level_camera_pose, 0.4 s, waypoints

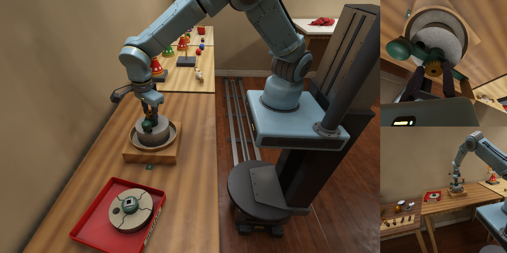R -157 393 567, -1 100 1, -74 -1 67, 39. Base. Camera 557, -1 64 77, 100 2 0
R461598392499600501426499567039 B500500500

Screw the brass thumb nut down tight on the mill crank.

R459598388499600500403499477039
